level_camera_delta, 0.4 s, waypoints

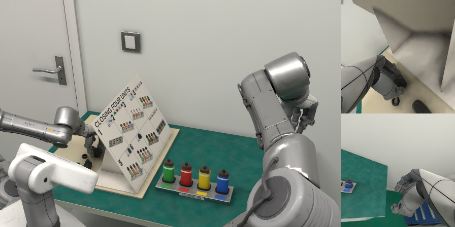R 306 548 843, 0 100 0, 68 0 74, 39, tips 14 23 134, 25 78 135, 6 78 135, -11 43 72. L -299 930 1292, 0 100 0, -54 0 -84, 21, tips 16 -33 134, 26 -70 135, 7 -70 135, -11 -44 69. Base. Camera 959, 0 50 86, 100 0 0

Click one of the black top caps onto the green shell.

R500500500500500500501t500500500i500500500m500500500r500500500 L503428536501505500484t503472490i498515495m499512495r500500496 B500500500
